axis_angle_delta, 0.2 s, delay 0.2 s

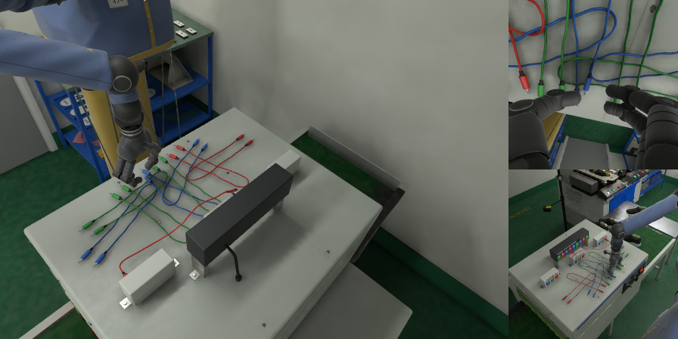R 614 -331 46, 0 0 -100, 21 -98 0, 36, tips 0 -30 159, 15 28 160, -15 28 160. Base. Camera 1302 -660 887, -41 54 -74, 73 68 9

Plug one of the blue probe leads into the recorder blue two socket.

position: 0.1 0.0 -0.1; rotation: -0.02 -0.56 -0.83 1.2; gripper: 3.4; thumb: 0.0 0.4 0.0; index: 0.0 -0.2 0.0; middle: 0.0 -0.2 0.0
